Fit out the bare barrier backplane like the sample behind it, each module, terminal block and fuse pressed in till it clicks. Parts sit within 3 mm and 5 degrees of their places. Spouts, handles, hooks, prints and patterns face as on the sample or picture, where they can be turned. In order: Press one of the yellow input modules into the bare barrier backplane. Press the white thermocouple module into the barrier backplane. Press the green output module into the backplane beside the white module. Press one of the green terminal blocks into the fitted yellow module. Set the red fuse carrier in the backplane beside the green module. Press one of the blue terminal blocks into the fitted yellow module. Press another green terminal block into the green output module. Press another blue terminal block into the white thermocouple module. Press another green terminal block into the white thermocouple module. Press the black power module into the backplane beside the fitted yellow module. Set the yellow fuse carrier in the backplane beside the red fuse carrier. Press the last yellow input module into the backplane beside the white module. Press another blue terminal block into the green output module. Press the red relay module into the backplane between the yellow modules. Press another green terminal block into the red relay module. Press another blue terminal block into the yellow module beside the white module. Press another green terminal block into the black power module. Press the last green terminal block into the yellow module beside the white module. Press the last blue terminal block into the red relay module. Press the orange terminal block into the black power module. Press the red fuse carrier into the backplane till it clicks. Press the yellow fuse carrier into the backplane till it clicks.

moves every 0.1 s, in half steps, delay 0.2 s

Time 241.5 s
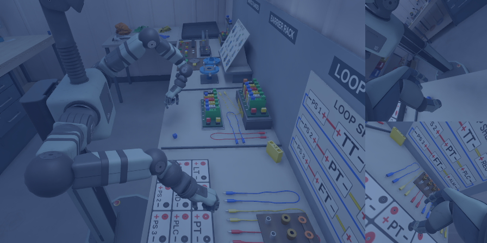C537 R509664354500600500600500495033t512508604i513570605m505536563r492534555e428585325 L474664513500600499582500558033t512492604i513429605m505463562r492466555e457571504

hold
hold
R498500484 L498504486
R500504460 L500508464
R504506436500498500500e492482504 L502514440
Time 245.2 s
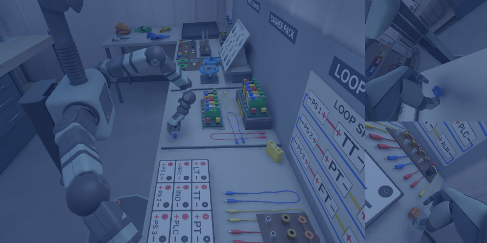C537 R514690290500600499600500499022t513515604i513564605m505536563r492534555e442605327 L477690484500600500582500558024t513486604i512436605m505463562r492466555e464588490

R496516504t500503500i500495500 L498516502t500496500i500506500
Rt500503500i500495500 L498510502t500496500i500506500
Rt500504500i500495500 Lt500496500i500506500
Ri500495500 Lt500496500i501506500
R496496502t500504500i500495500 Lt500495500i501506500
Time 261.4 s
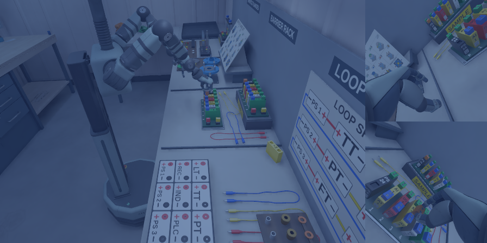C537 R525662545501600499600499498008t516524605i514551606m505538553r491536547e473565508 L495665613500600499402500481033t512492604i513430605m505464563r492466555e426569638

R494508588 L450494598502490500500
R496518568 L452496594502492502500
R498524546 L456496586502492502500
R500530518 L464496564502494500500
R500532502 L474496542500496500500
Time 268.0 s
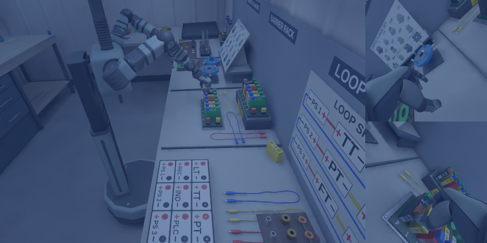C537 R525675569499600497600501501011t514522604i513553606m505538552r491536547e472579527 L477664647500600500405500470033t512492604i513430605m505464563r492466555e399574654

R498466448502494500500t499491500i500511499m500500505r500499504
R500474422500492500500t500491500i500510500m500500505r500499504
R500480404500490500500t500494500m500500505r500499504
R498486396502490500500
R498490394502490500500
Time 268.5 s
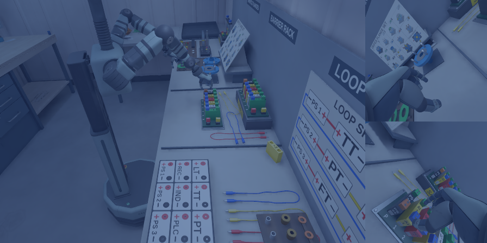C537 R525667556500600498600500506031t513510604i513569605m505537559r491535553e474569511 L477664647500600500405500470033t512492604i513430605m505464563r492466555e399574654

R498494394500488500500
R498496396500488500500
R498496396500490502500r501499501
R498496394500490502500
R498496394500490500500e486502390
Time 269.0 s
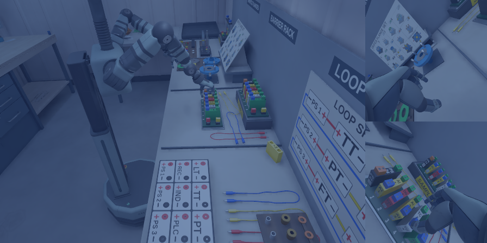C537 R525664529500600499599500516033t513508604i513571605m505537562r491534555e474562485 L477664647500600500405500470033t512492604i513430605m505464563r492466555e399574654

R500496396500490500500
R500496400500490500500
R498496412500490500500
R496496434500492500500
R498498456500494500500
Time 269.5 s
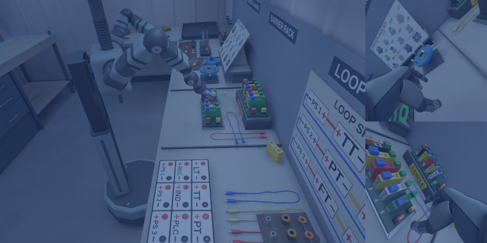C537 R525664502500600499597500525034t513507604i513571605m505537562r492533556e467563458 L477664646500600500405500470033t512492604i513430605m505464563r492466555e399574654

R498498476
hold
hold
hold
hold
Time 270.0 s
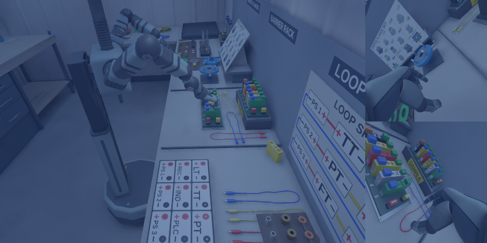C537 R525663494500600499596500529034t513507604i513571605m505537562r492533556e464564452 L477664646500600500405500470033t512492604i513430605m505464563r492466555e399574654

hold
B500499496
B499496483
B498492466
B496488450
R500502492502500500500 B496485440
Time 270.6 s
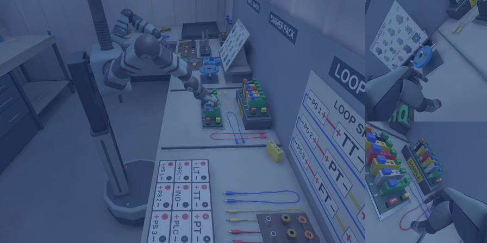C537 R523663489500600499597500526034t513507604i513571605m505537562r492533556e460564447 L481664643500600499404500473033t512492604i513430605m505464563r492466555e405574652

B495484435
B495484438
B496486446
R496496504 B498490458
B498495474
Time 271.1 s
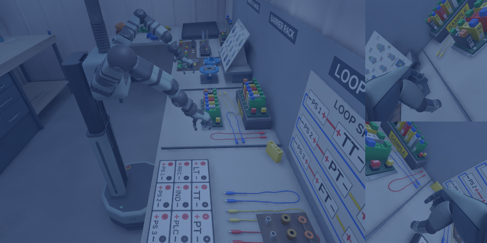C537 R509664449500600500600500504034t513507604i513571605m505537562r492533556e438565424 L502664609500600500400500495033t512492604i513430605m505464563r492466555e430574636

hold
hold
hold
hold
hold
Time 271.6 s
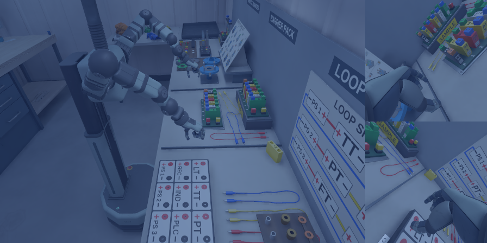C537 R504663440500600500600500498034t513507604i513571605m505537562r492533556e433565420 L507664600500600500400500501033t512492604i513430605m505464563r492466555e435574632

hold
hold
hold
hold
L502500480500502498500
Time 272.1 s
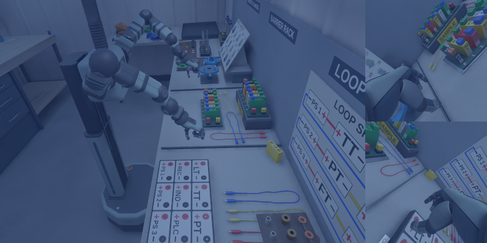C537 R504663440500600500600500497034t513507604i513571605m505537562r492533556e433565420 L507664600500600500400500502033t512492604i513430605m505464563r492466555e435574632

L506502456500504496500
L510506432500506496500
L512506414500508494500
L514506402498510492500
L516508398498510492500
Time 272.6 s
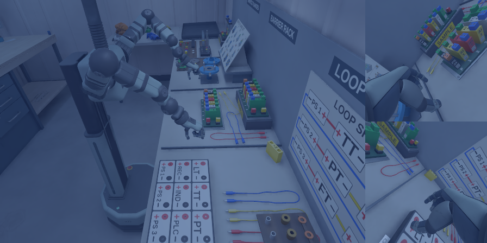C537 R504663440500600500600500497034t513507604i513571605m505537562r492533556e433565420 L508665592502600500400502504033t512492604i513430605m505464563r492466555e440572627

L516508398498510492500
L516508396498510492500
L516508398498510492500e552512426
L514508398498510492500e546514426
L516508400498510492500e542516424
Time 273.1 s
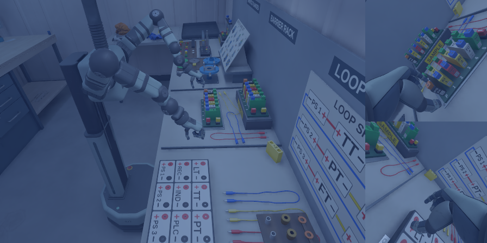C537 R504663440500600500600500497034t513507604i513571605m505537562r492533556e433564420 L514667565509600499401509513033t512492604i513430605m505464563r492466555e456571609

L516508398498510492500e538520420
L516508398498510492500
L514508398498510492500
L514508400496510490500
L514512404496510490500
